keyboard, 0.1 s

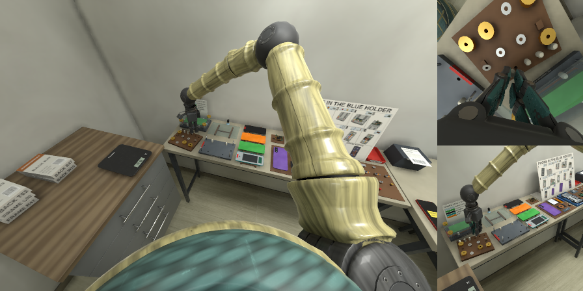R -160 605 726, 0 100 0, -24 0 97, 10. Base. Head -19 46. Camera 665, 0 72 69, 100 0 0

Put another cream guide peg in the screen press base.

> d15 r3 s19 x10
